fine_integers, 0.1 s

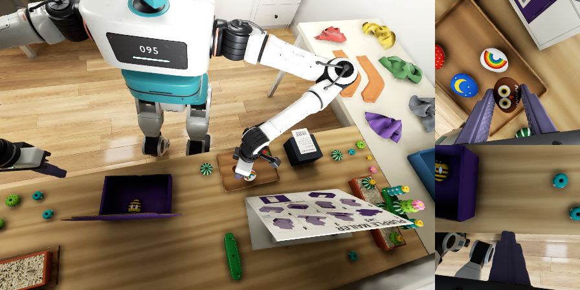R 435 -290 131, -2 17 -98, 9 -98 -17, 0. L 359 322 73, 4 4 -100, 96 -29 3, 43. Base. Camera 589 163 819, -41 8 -91, -5 99 11
43471,-29013,13135,-29642,-1425,198,0,35877,32224,7269,-25133,-18688,-934,4291,0,0,0

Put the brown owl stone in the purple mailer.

43482,-29010,13126,-29626,-1425,198,28,37696,26352,8368,-27093,-15887,-1247,3173,-7,2,0
